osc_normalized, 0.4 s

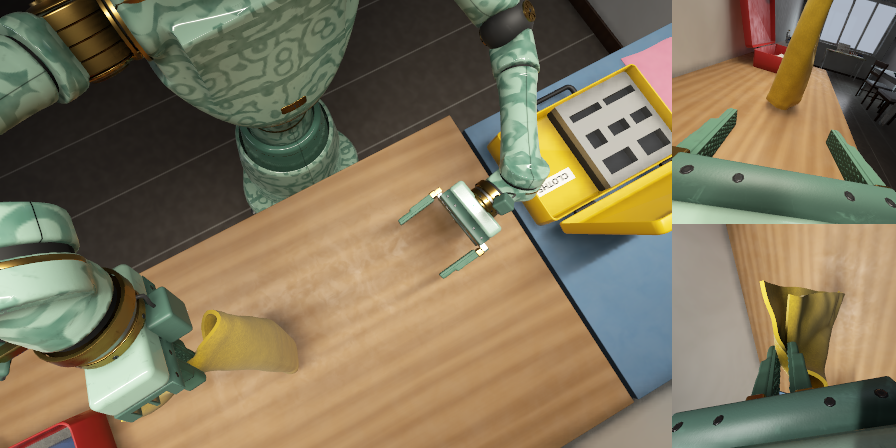R 525 -292 467, 45 -4 -89, -89 -5 -45, 11. L 541 60 182, 8 -98 -20, -100 -9 0, 110. Base. Camera 545 -128 874, -17 10 -98, 51 86 -1

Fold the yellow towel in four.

[-0.014, -0.032, 0.031, 0.052, -0.027, -0.128, 0.88, 0.000, 0.000, 0.000, 0.000, 0.000, 0.000, -1.00, 0.000, 0.000, 0.000]
